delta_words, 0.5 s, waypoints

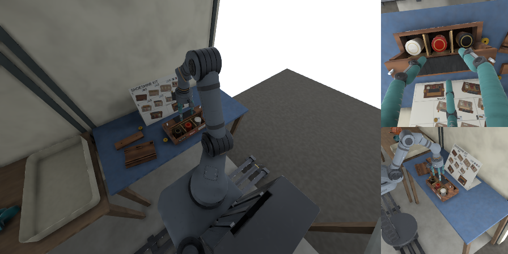R -44 633 600, -4 100 3, -31 1 -95, 89. Base. Camera 808, 0 79 61, 100 0 0

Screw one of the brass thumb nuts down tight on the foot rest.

R left 59 up 15 near 48 ccw 41 tipright 2 close 41
